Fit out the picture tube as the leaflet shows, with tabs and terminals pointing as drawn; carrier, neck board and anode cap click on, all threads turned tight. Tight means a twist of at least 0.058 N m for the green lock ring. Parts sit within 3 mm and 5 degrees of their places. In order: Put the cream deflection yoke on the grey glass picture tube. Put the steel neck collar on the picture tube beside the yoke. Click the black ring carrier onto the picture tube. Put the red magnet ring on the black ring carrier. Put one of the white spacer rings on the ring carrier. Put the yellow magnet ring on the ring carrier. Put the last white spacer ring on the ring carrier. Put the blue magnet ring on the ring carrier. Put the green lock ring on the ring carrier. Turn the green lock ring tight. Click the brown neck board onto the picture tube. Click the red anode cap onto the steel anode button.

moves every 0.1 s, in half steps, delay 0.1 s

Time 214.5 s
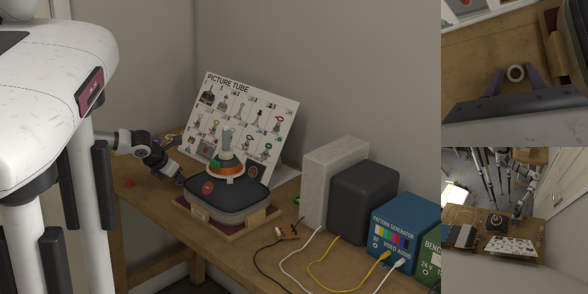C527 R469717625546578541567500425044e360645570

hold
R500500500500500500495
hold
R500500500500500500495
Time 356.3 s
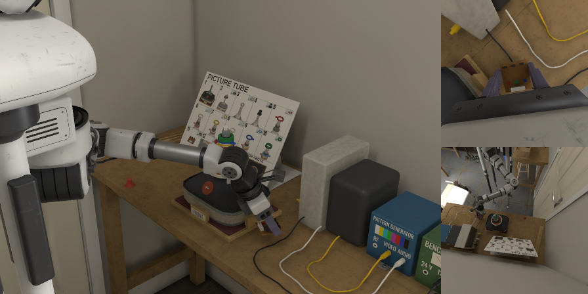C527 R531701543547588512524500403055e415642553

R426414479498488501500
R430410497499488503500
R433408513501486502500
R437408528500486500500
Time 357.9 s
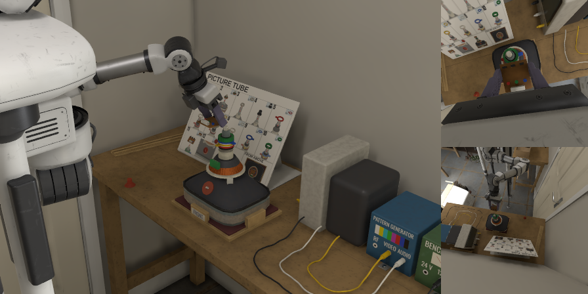C527 R497645583537588531565500424055e388612548

hold
hold
hold
R522506516
R540512534
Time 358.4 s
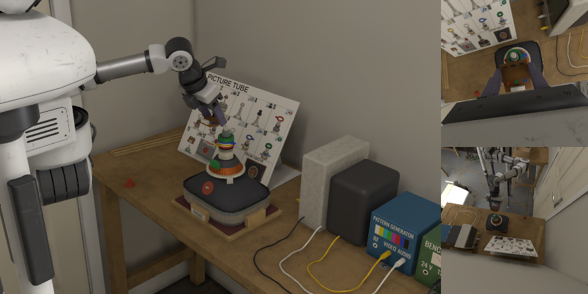C527 R498645584536588532566500425055e389612549

R545518538
R534518529
R517516516
R506516505
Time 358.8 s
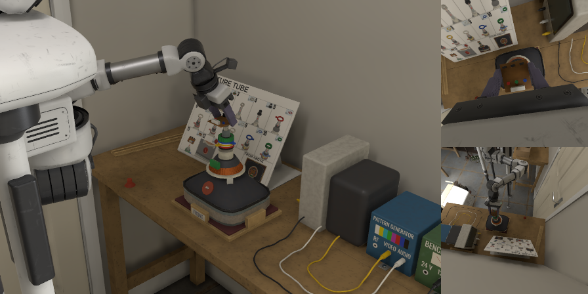C527 R505649590536588532566500425055e397613552

R500516500
R500518500
R503518501
R503520503
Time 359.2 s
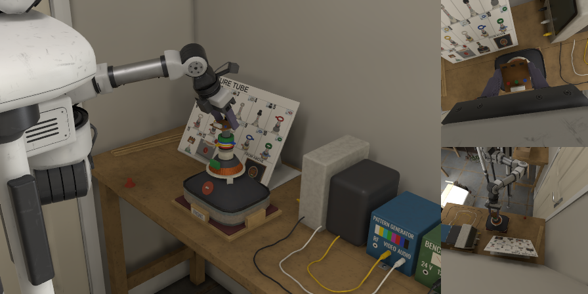C527 R505651590536587532566500425055e397615552

R505528503
R506534505
R506534505
hold
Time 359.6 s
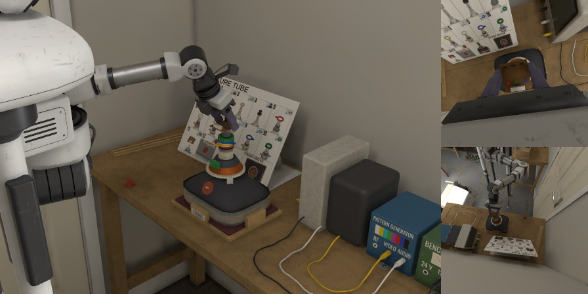C527 R505652590537587533566500425055e396615552

hold
R503524503
R503514501
R500506500
R499498498
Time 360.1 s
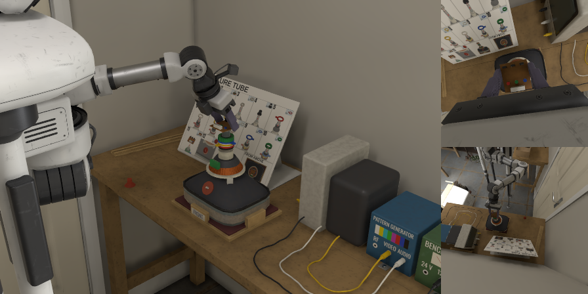C527 R505652590537587533566500425055e396615552

hold
hold
R499496498499500503519
hold
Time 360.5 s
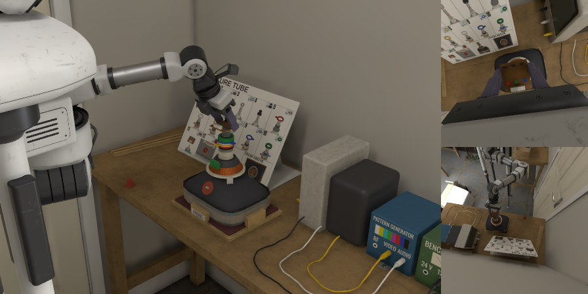C527 R505652590537587533566501425055e396615552

hold
R499496498498500501500
hold
R497500499
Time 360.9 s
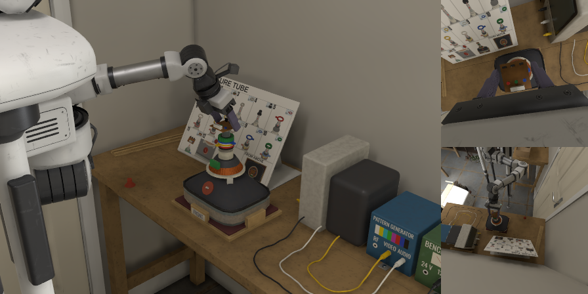C527 R505651590537587532566500425074e396614552

hold
hold
hold
R489476491
R476452484499496503500
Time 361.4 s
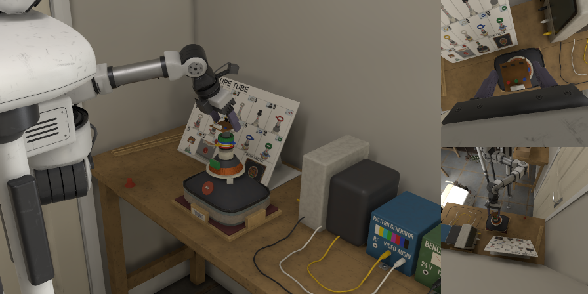C527 R504650589536588532566500425074e396614551

R450438486494486506500
R426448498488476510500
R405472519485470513500
R396498535485470513500
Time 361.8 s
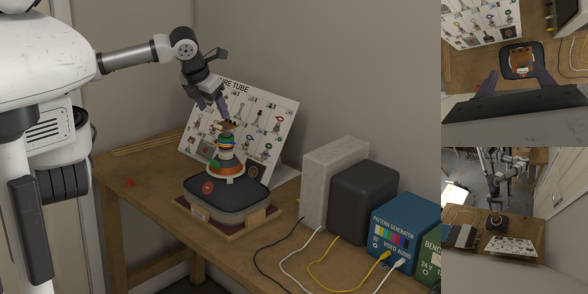C527 R491640589527591530576500434074e390606548

R393520548487472511500
R397534551487474511462
R402544554486476509500
R405548553488478508500
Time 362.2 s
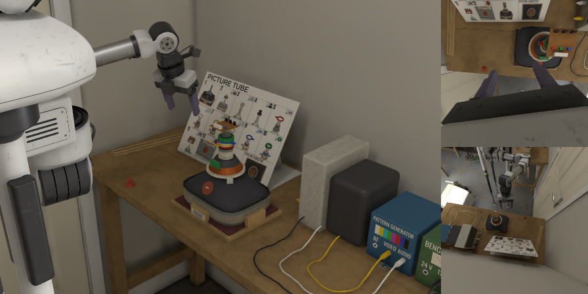C527 R468647600514596524587499451059e382607544

R408554554488478508500e473528487
R412560553488478508500
R417566551487480506500
R421570550489480504500
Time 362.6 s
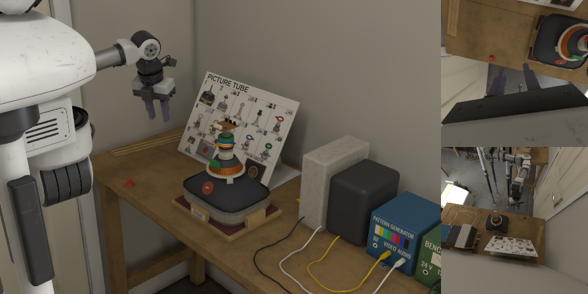C527 R452657609507598518593500463036e378612543

R424576547489480504500
R428580545489480504500
R435588541489480504500
R442594537490482503500
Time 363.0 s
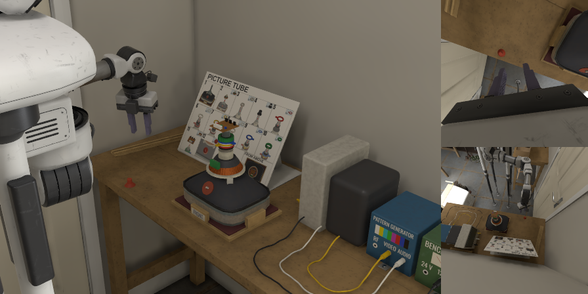C527 R438673618503599510597499476036e378619543

R451600530490482503500
R460604525490482503500
R470608518490484503500
R479606513492486502500
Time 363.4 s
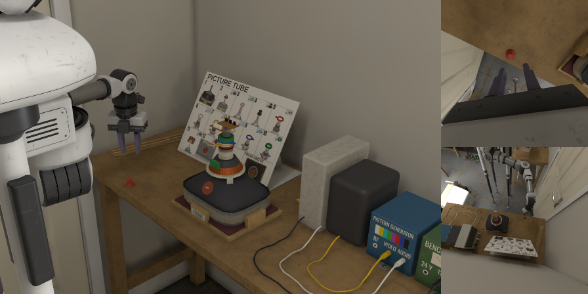C527 R428697624500600503599500489036e381629544

R489586505494490500500
R494560502496492501500
R498530501
R500512500
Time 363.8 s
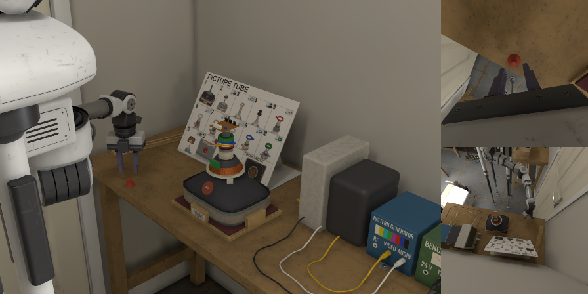C527 R427708624500600500600500494036e385635545

hold
hold
R499520503
R497540503
R498544501
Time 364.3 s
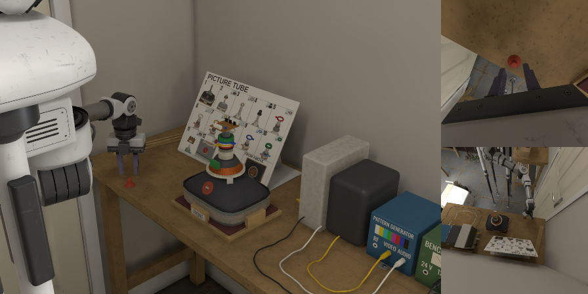C527 R427710625499600500600501494036e386637545

R500530500
R500516500
R500510500
hold
